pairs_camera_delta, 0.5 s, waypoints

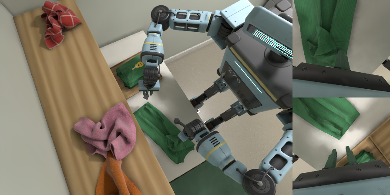R 8 -25 978, -6 41 91, -100 0 -7, 29. L 218 225 978, -7 38 92, 78 -56 29, 0. Base. Camera 1044, 0 -35 -94

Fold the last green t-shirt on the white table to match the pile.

L: position x=+3 y=+12 z=+24 rotation rx=-0.1 ry=-0.3 rz=-0.8 grip=+1 | base forward=+0 left=+0 turn_left=+0.0
